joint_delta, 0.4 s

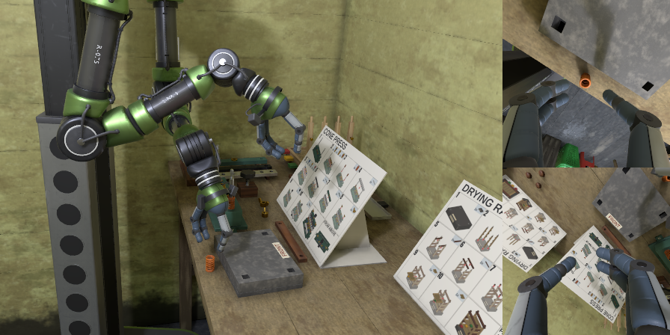R joints -15 -22 143 -30 -66 -137, 433 -192 333, 42 4 -91, -82 43 -37, 29, tips 0 -24 146, 12 23 146, -12 23 146. L joints -71 2 87 -21 -54 -147, 263 -201 87, 0 1 -100, 71 -70 0, 49, tips 0 33 146, 12 -33 147, -12 -33 147. Torso joints 785. Base. Camera 345 -1281 700, 1 93 -36, 100 1 5

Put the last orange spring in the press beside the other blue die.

R500500500500499500501t500501500i500499500m500499499 L502499495502512499501t500500500i500500500m500500500 B500500500
